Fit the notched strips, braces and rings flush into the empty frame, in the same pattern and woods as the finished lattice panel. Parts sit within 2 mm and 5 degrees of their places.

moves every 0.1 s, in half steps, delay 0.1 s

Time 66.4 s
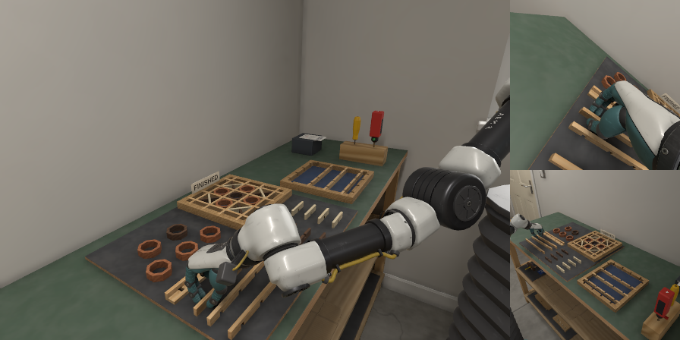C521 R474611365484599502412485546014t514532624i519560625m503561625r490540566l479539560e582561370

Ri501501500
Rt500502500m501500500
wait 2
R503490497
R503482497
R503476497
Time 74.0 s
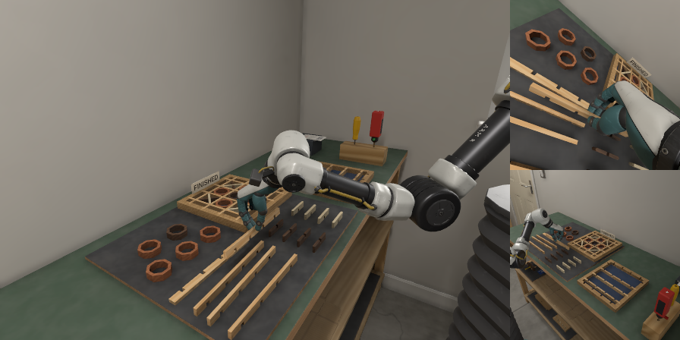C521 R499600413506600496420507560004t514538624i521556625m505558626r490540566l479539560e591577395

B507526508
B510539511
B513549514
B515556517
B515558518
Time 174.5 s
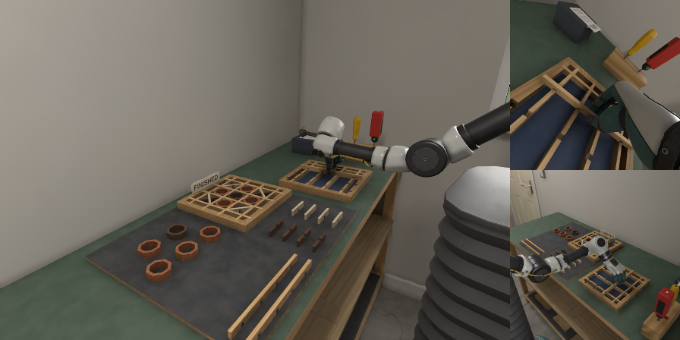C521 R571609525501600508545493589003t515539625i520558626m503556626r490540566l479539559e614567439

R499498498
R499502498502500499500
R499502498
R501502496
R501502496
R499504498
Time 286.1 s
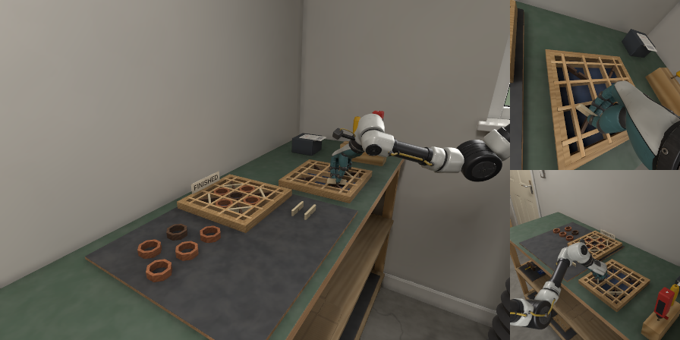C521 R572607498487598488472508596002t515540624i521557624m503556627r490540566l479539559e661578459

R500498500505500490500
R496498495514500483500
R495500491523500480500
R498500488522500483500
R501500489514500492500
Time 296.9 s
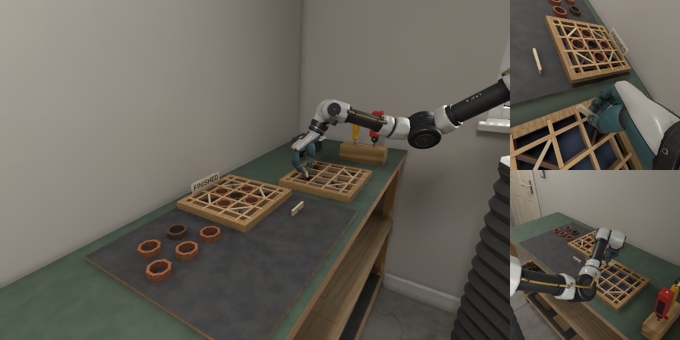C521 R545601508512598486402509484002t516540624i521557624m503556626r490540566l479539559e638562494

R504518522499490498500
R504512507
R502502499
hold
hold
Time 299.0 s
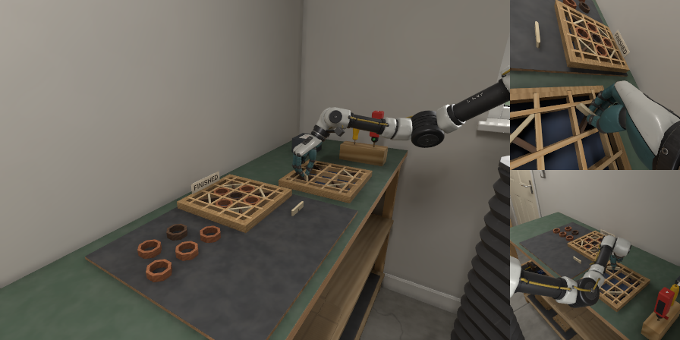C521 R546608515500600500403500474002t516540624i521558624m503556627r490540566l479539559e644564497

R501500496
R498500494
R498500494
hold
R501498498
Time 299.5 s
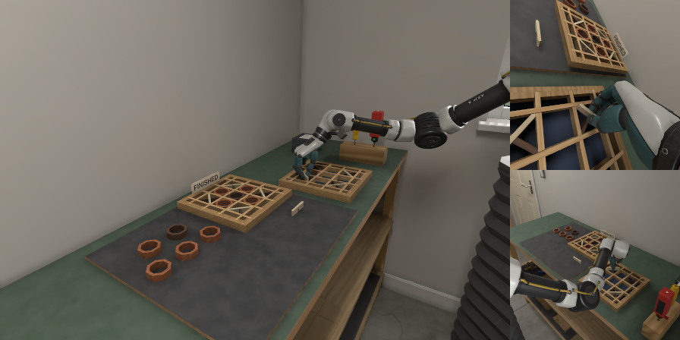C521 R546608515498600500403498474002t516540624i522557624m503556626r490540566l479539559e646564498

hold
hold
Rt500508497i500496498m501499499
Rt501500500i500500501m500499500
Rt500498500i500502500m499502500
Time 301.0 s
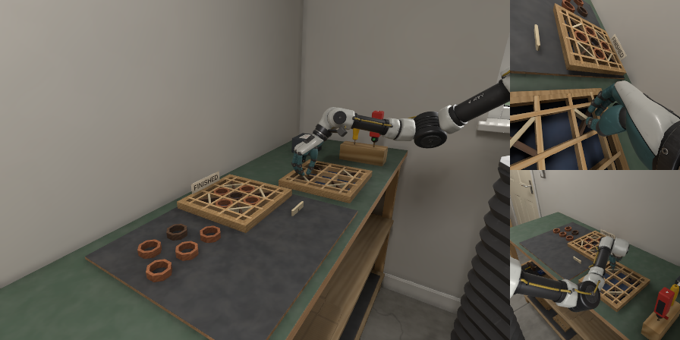C521 R545605514497600500403497475010t516534625i522558625m503561626r490540566l479539559e646564498

R487480437499526498500i501502501m502500500
R481490418499532498500m502500500
R477494411499538498500
R474496408500540500500
R476496407500538500500
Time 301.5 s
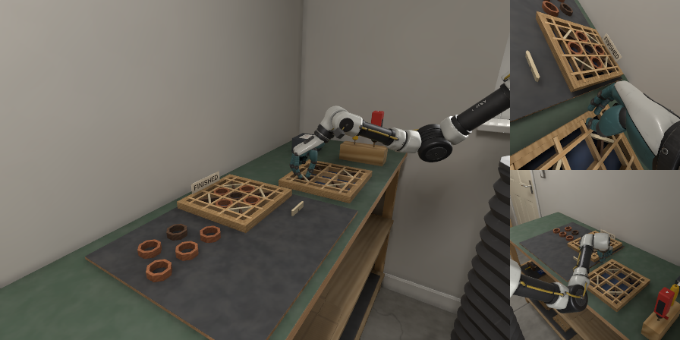C521 R541602496498600500400498502012t515533625i523560626m506561626r490540566l479539559e643572486

R477494409502538499500
R477492409501540498500
R477490411499540498500
R477490411500538500500
R480492418500534500500
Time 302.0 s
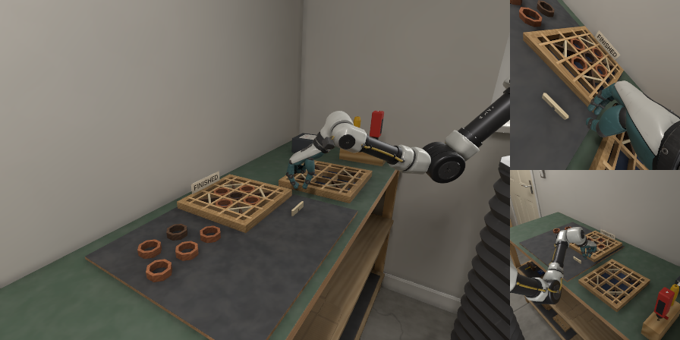C521 R535601472499600500407499537012t515533625i524560626m506561626r490540566l479539559e635578458

R483494430502530499500
R489500449502522499500
R493504464500514500500
R497504484500508500500
R500498494
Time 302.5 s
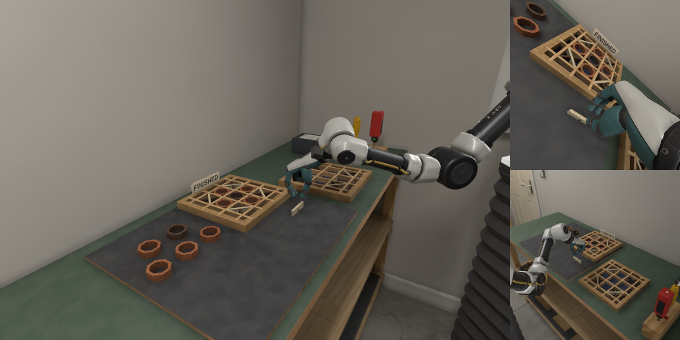C521 R532601458500600500417500555012t515533625i524560626m506561626r490540566l479539559e630575440

R501496498500500500500
hold
hold
R502510499
R501524498
R503534497
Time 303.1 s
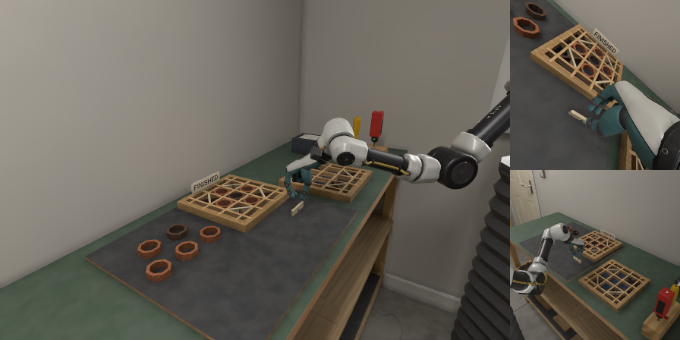C521 R531602457500600500417500556012t515533625i524560626m506561626r490540566l479539559e629575439

R501532498
R501526498
R502518499
R504508499
hold
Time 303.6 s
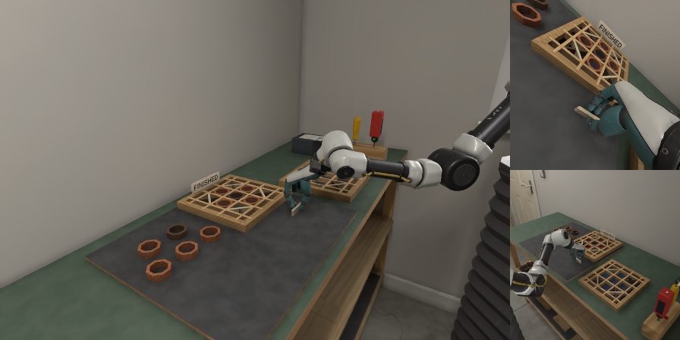C521 R531611457500600500417500556012t515533625i524560626m506561626r490540566l479539559e631576439

R501496498
hold
R501496498
Rt501509499i498493498m499496501
hold
Rt501508499i498493498m499496500
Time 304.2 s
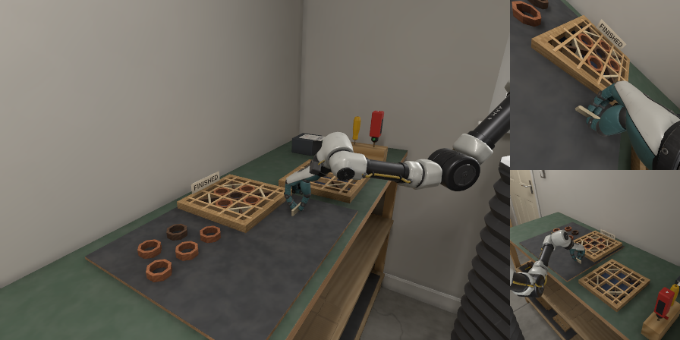C521 R531611457500600500417500556006t516537624i522557625m506559627r490540566l479539559e631576439

Rt501509497i498493497m499494497
Rt501514495m499493497
Rt501515495i499493497
Rt501515495
Rt500515494i500493497
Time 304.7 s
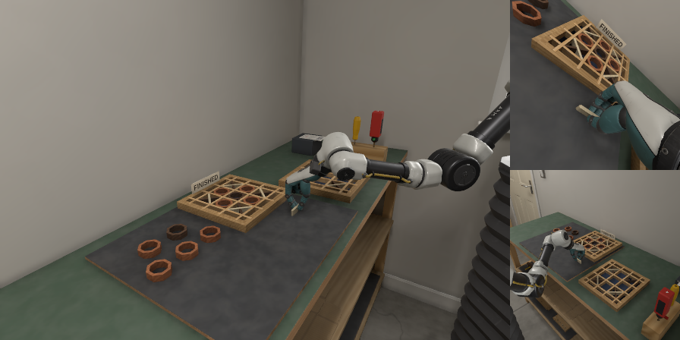C521 R531611457500600500417500556002t516539624i520556624m504556626r490540566l479539559e631576439

Rt500516494
hold
hold
R502480501
R507462508498502501500
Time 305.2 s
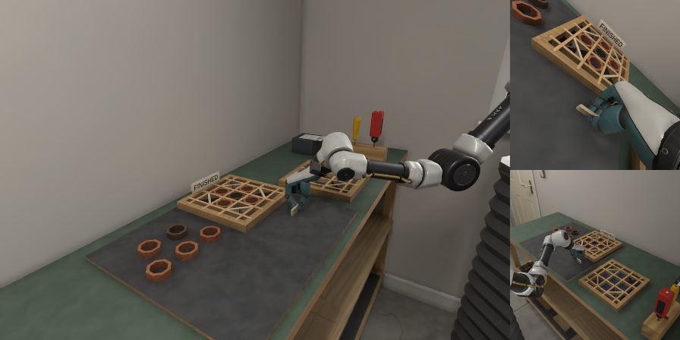C521 R531611457500600500417500556002t515540624i521557625m504557626r490540566l479539559e631576439

R513446528498508501500
R524446551496514499500
R534462578494520500500
R541484594494524502500
R543494602494526502500
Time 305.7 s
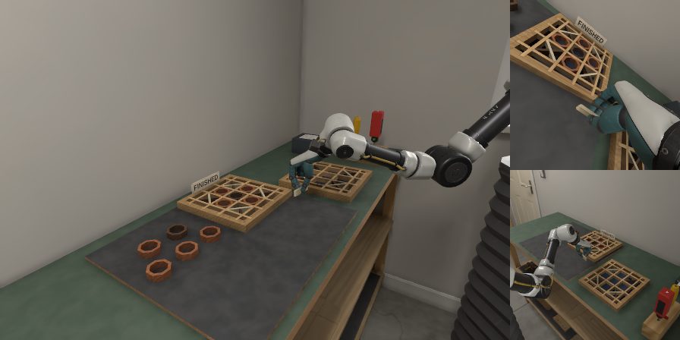C521 R536601470500600497424502565002t515540624i521557625m504557626r490540566l479539559e631576447

R544496604494526502500
R541496602494526502500
R543496602494526502500
R544496604492526502500
R543496602493526504500
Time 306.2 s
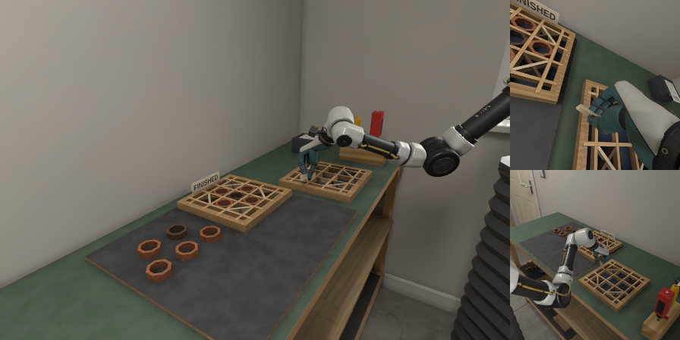C521 R546601498496600491441505581002t515540624i521557625m504557626r490540566l479539559e638577469

R546496603495528504500
R546496603495528504500
R543496602495526504500
R543496600495526506500
R539498588495524506500
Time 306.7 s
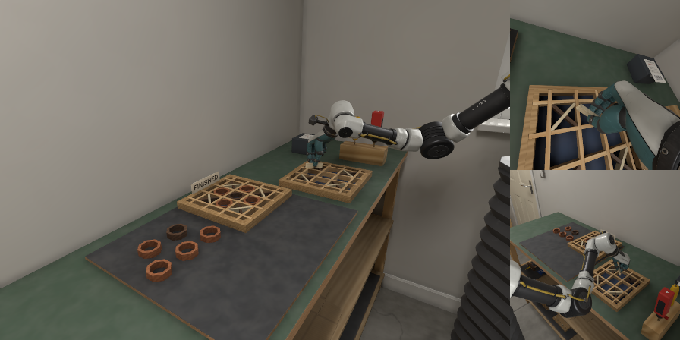C521 R557601526490599487463509592002t515540624i521557625m504557626r490540566l479539559e648571491

R533502576497520503500
R524512551499514502500
R513520528
R507514510500502500500
hold
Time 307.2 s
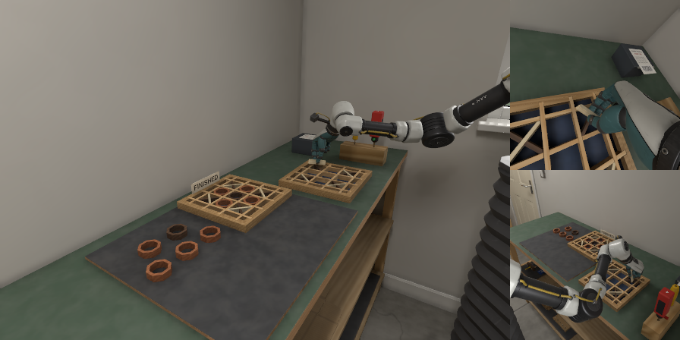C521 R562604541486598486475510596002t515540624i521557625m504557626r490540566l479539559e654565501

hold
hold
R502496493504502501500
R503496491507502502500
R503502491507502502500
R503506495
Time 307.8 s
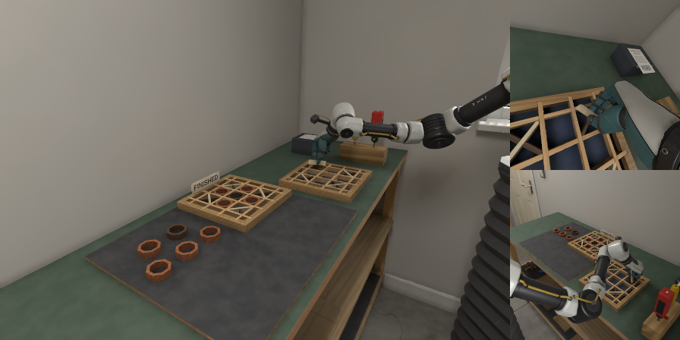C521 R563605541485598488476508597002t515540624i521557625m504557626r490540566l479539559e655566501

R503508497
R504506499
R506504500499500498500
R508500500
R504498501503500495500
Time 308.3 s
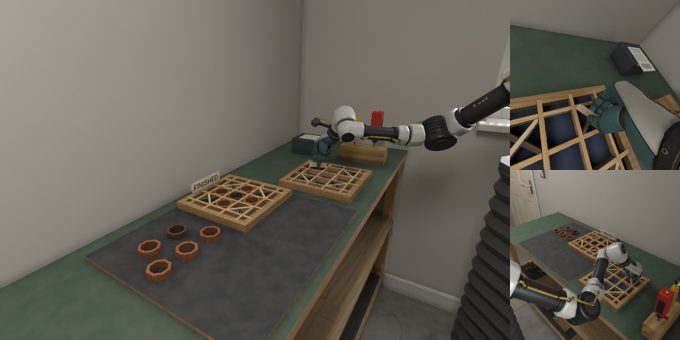C521 R563607540485598490476507597002t515540624i521557625m504557626r490540566l479539559e655568500

R500498500505500490500
R497500497516500483500
R495500491523500478500
R497500489520500483500
R499498490514500492500
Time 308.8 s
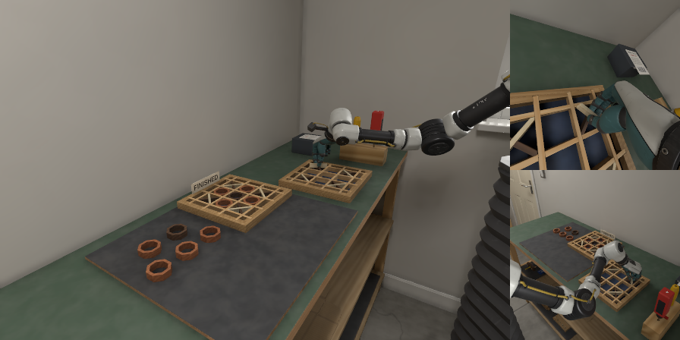C521 R563608541496600499477500597002t516540624i521558625m504557626r490540566l479539559e649570493

R503500495
R501500498
R501500502
hold
R500500500
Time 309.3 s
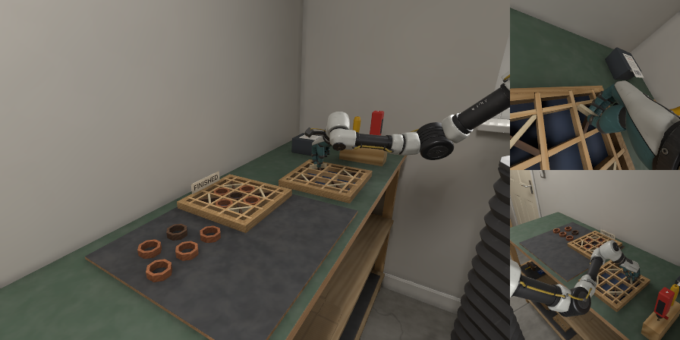C521 R563609540500600506477494597002t515540624i521558625m504557626r490540566l479539559e647571490

hold
hold
hold
Rt500508498i500496499m500497499
Rt501500500i500499500m500499500
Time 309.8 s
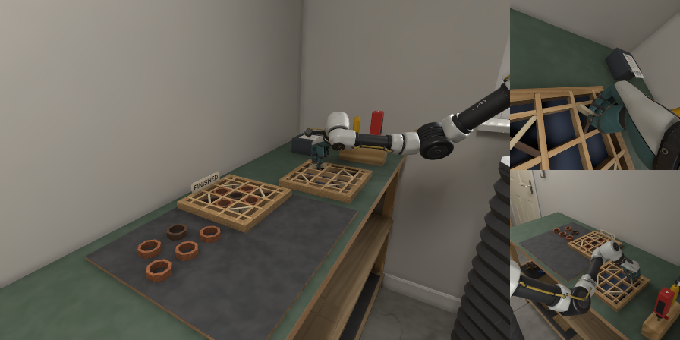C521 R563609540500600506477494597002t515540624i521558625m504557626r490540566l479539559e646571490

R502500499t500498500i500502500m500502500
Rt500496500i500504500m500504500
Rt500487500i500511500m500511499
Rt500472499i501523500m501521498
Rt500463498i502523500m501522499
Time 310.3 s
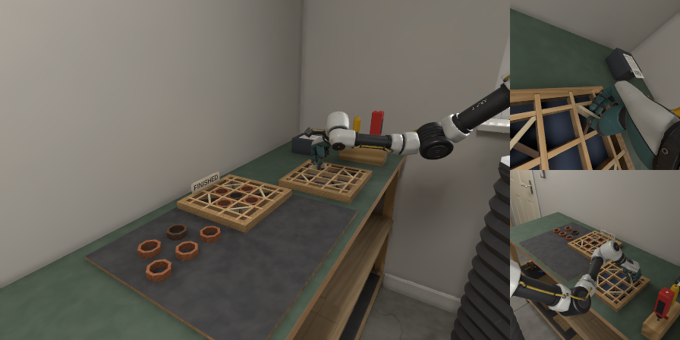C521 R563609541500600506477494597017t516534624i521567625m504566626r490540566l479539559e646571490

Rt499465497i502513500m502515499
Rt499474497
Rt502486498
Rt502496499
Rt500505501
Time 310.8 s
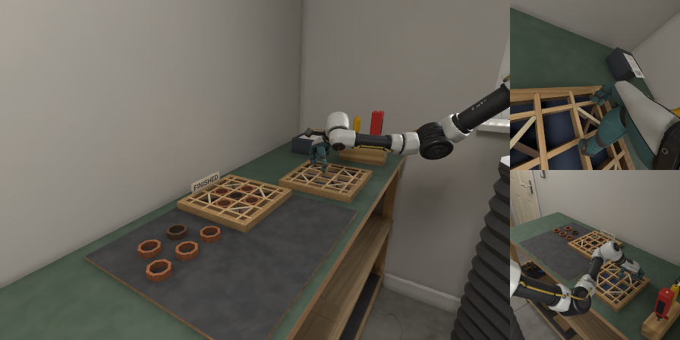C521 R563609540500600505477495597076t516493621i523584625m506585625r490540566l479539559e646571490

Rt499514503
Rt499515503
Rt499515502
Rt498514501
Rt499513501
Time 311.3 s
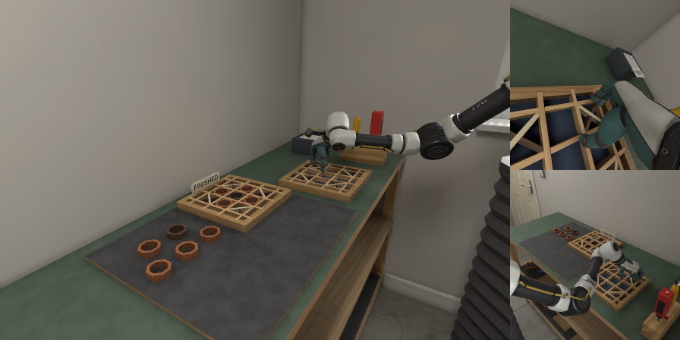C521 R563609540500600505477495597066t516503624i523584625m506585625r490540566l479539559e646571490

Rt499512500
Rt499512500
Rt499511500
hold
hold
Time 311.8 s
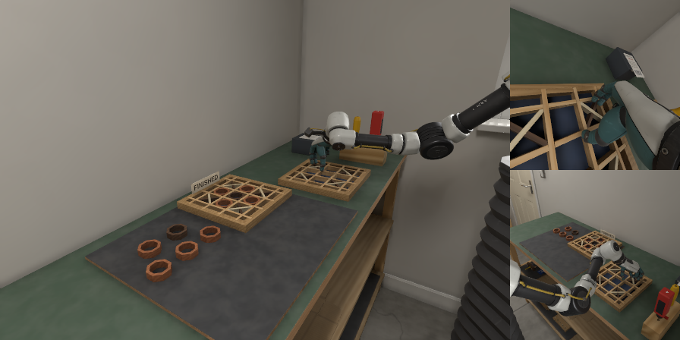C521 R563609540500600505477495597059t515511624i523584625m506585625r490540566l479539559e646571490

hold
R502496501t500505500
R502494501t500504500
R502488499t500503500
R501480498t500502500
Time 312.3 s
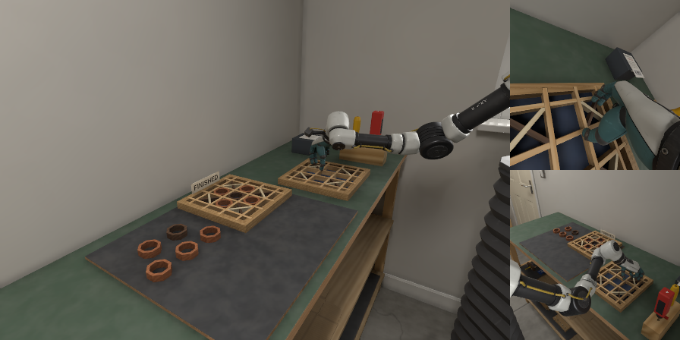C521 R563608540500600505477495597056t515513625i523584625m506585625r490540566l479539559e646571490

R501470496t500499500
R492468481t500495500
R479472465500504500500t500495500
R464480444498508501500
R456488430496510499500
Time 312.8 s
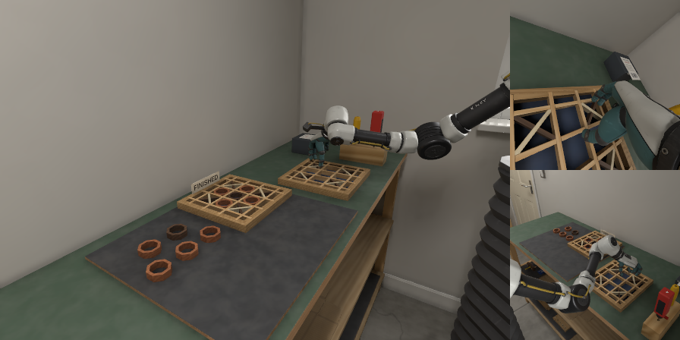C521 R560603536500600505478495597059t515511625i523584625m506585625r490540566l479539559e644571489

R451496421496510499500
R448496418496510499500
R452496423498508501500
R455494428498508501500
R464492438496508501500
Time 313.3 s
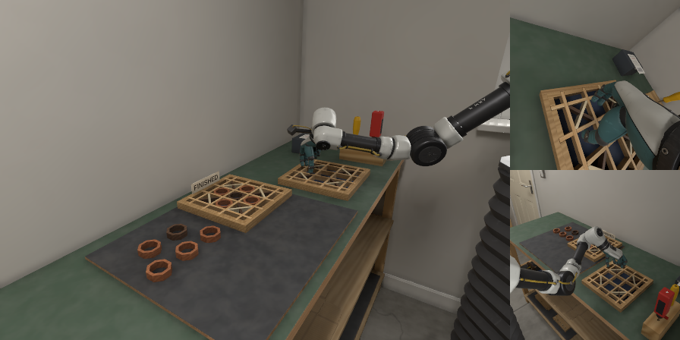C521 R547602515500600502487498599059t515510625i523584625m506585625r490540566l479539559e629569471

R471492452496506501500
R482494470498504501500
R493494485
R501496496
hold
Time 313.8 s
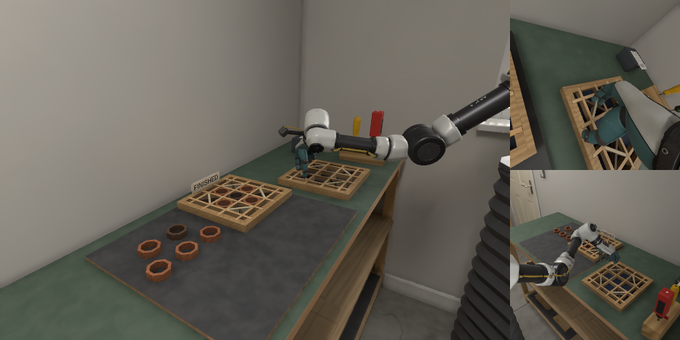C521 R542601506500600500491500600059t515510625i523584625m506585625r490540566l479539559e622565462

hold
hold
B503502501
B509507502
B516512503
B522516504
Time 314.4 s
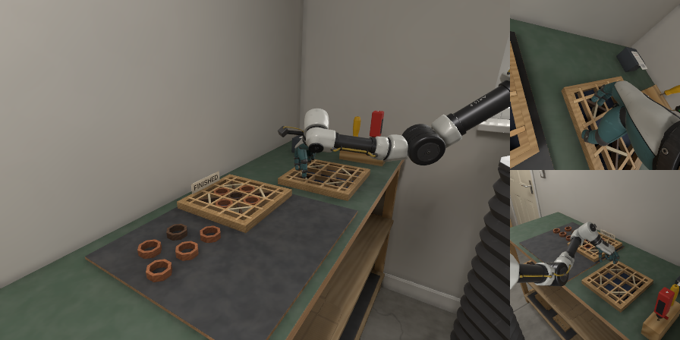C521 R540601505500600500491500600059t515510625i523584625m506585625r490540566l479539559e620565461

B527520506
B532524507
B536527508
R502496499 B540530509
B542532509
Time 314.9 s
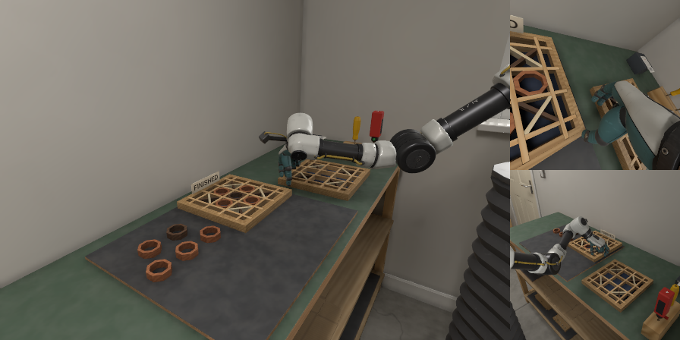C521 R523601488500600500488500599059t515510625i523584625m506585625r490540566l479539559e604565445

B544534509
B545535510
B545534510
B545534510
B543533509
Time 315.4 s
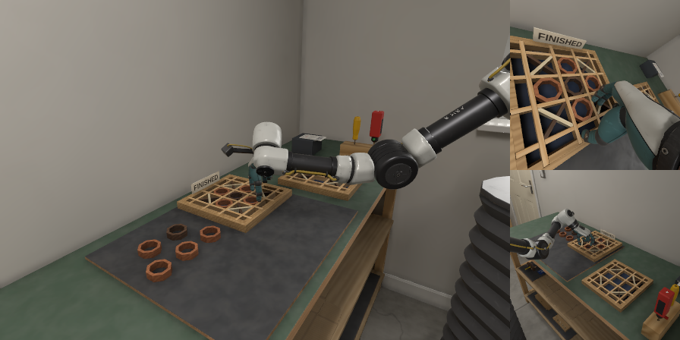C521 R498601460500600500485500599059t515510625i523584625m506585625r490540566l479539559e580565421

B541531509
B538528508
B533525507
B528522506
B524518505
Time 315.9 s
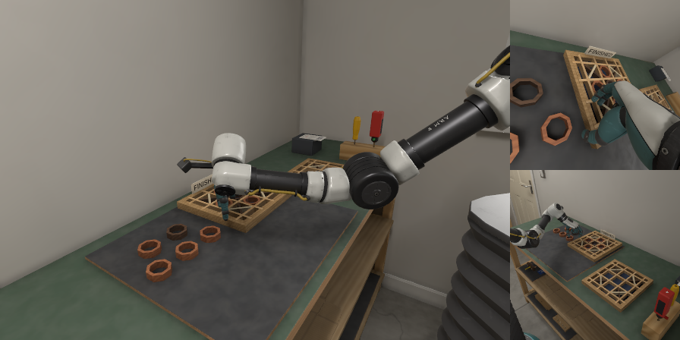C521 R476601435500600500481500598059t515510625i523584625m506585625r490540566l479539559e560566399

B518513504
B512509503
hold
hold
hold
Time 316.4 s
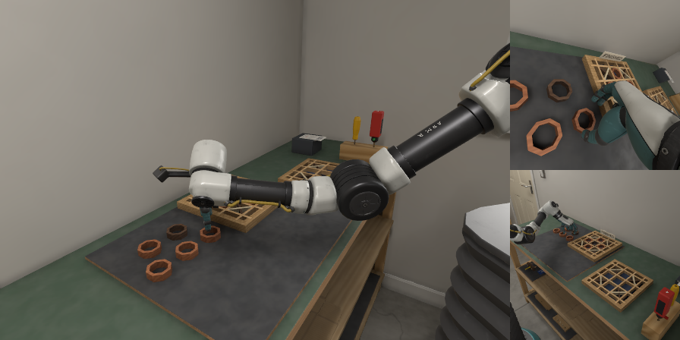C521 R467601424500600500480500598059t515510625i523584625m506585625r490540566l479539559e552566390

hold
hold
hold
hold
hold
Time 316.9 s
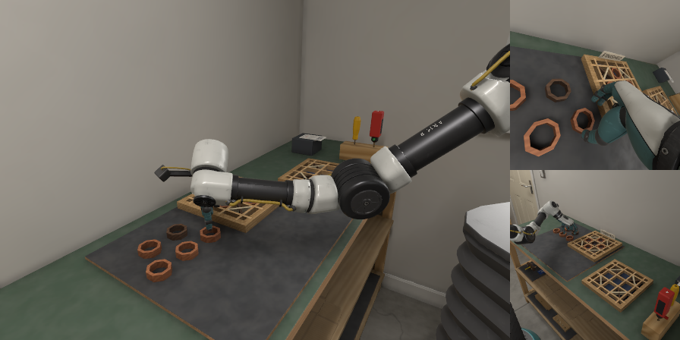C521 R468601425500600500480500598059t515510625i523584625m506585625r490540566l479539559e552565390

hold
hold
hold
R503510497
R503522495
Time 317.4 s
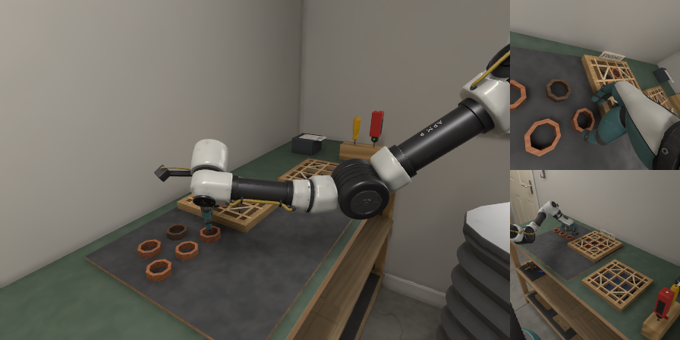C521 R468601425500600500480500598059t515510625i523584625m506585625r490540566l479539559e552565390

R505532496500502500500
R505530496
R505526496
R504518499
R502508499
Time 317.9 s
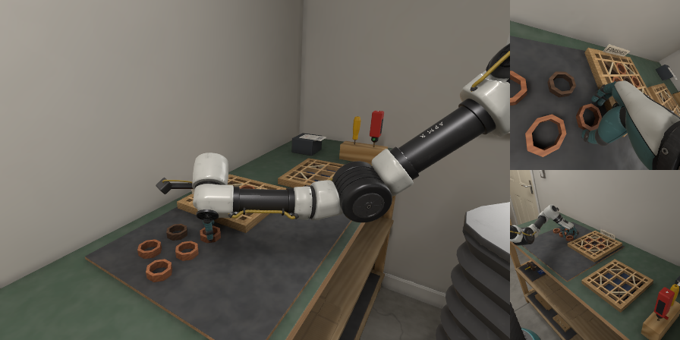C521 R468609424500600500481500598059t515510625i523584625m506585625r490540566l479539559e553567389

hold
hold
hold
Rt502509500i498494500m498495501
R504496499
Ri498494500m499495500
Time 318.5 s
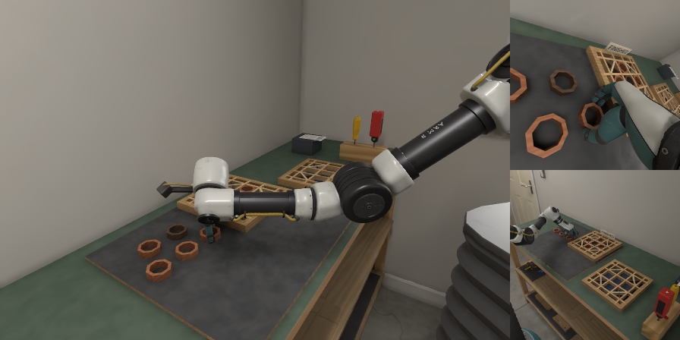C521 R468611424500600500481500598052t515514625i522581625m505582626r490540566l479539559e553567389

Rt501507500i499494500m500494500
Rt501509499i499494500m500493499
Rm500493499
Rm500493499
Rt500509499m500493498
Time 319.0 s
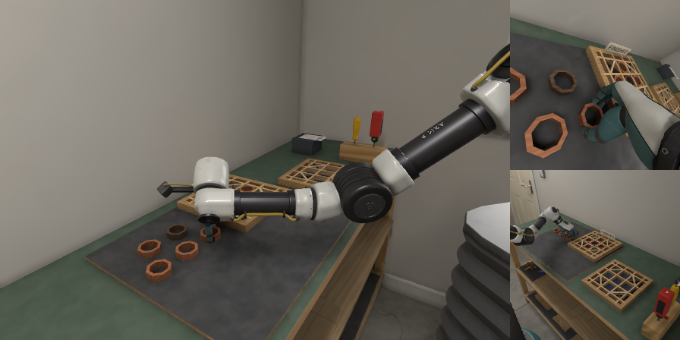C521 R468611424500600500481500598049t517515625i521579626m504579626r490540566l479539559e554567389

Rm500493498
hold
hold
R502482499
R504466505500498500500
R505450524498492501500
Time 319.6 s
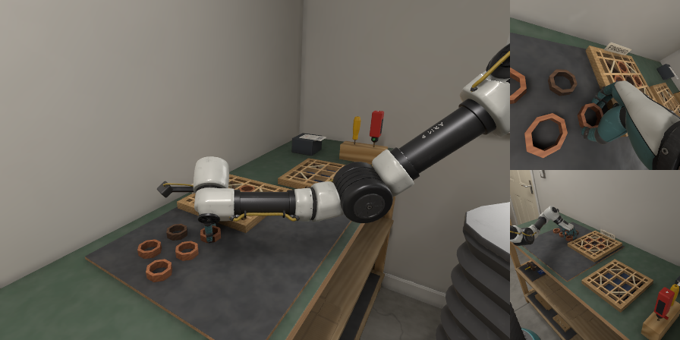C521 R468610424500600500481500598049t517514625i520579626m503578625r490540566l479539559e554567389

R509450543498486499500
R510462562495480497500
R511478572493476496500
R510488566495478497500
R507492550498484499500
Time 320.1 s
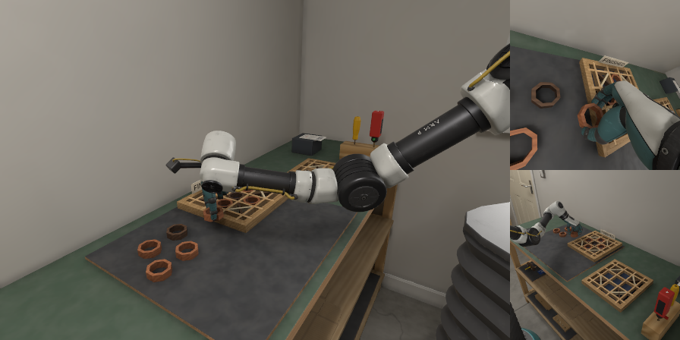C521 R470601437502600496467504594049t517514625i520579626m503578625r490540566l479539559e555566400

R506494525498492499500
hold
hold
hold
hold
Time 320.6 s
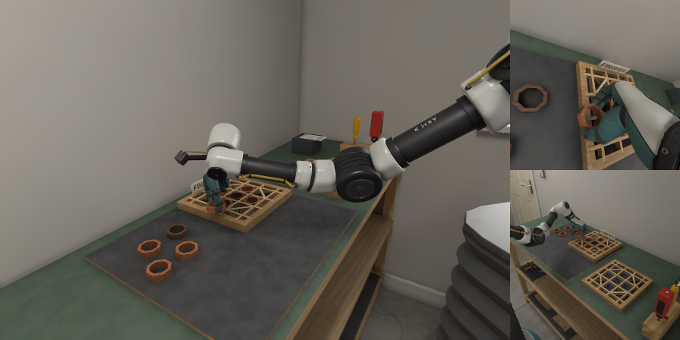C521 R470600444504600495461507592049t517514625i520579626m503578625r490540566l479539559e556564406

B499499496
B494496485
B488492469
B483489454
B479487442
